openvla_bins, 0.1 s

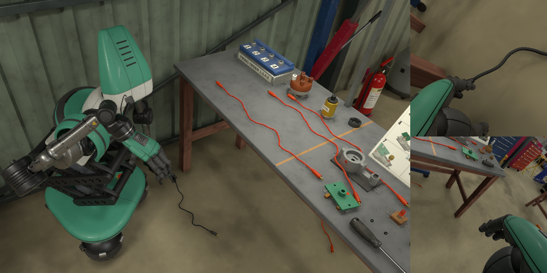R -170 89 1055, -5 74 67, 97 20 -15, 96, tips 15 -12 123, 21 106 124, 4 106 125, -13 107 122, -28 104 102. L -272 300 2199, -22 74 63, -88 13 -46, 76, tips 15 -40 124, 22 -118 119, 1 -144 110, -11 -117 117, -27 -83 109. Base. Camera 1774, 5 -74 -67

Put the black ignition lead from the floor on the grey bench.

128 128 128 128 128 128 255 128 128 128 128 128 128 128 128 128 128 128 128 128 128 128 144 119 125 133 145 118 195 128 128 128 128 128 128 128 128 128 126 129 129 128 128 128 128 128 128
